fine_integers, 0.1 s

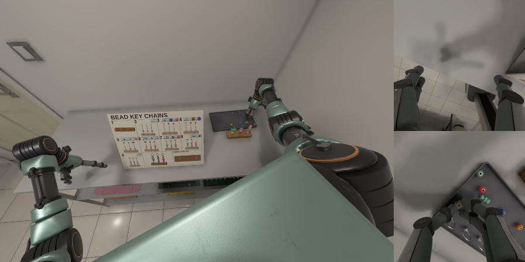R 506 -619 829, 0 0 -100, -45 89 0, 4, tips 0 -12 146, 12 11 147, -12 6 146. L 522 340 876, 0 0 -100, 0 -100 0, 126, tips 0 75 145, 12 -74 147, -12 -74 147. Base. Camera 120 -33 1486, 52 -26 -81, -44 -90 0
50558,-61920,82852,-7230,30559,-28,378,0,-1214,14563,1151,1110,14740,-1152,638,14577,52235,33952,87606,-31401,0,36,12610,0,7513,14545,1151,-7408,14654,-1151,-7408,14654,0,0,0

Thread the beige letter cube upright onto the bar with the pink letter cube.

50499,-61918,84103,-7224,30569,-20,0,0,-962,14481,1151,728,14626,-1151,665,14576,52206,33948,87629,-31403,-1,43,12610,0,7516,14543,1151,-7410,14652,-1152,-7410,14652,-6,-1,-2
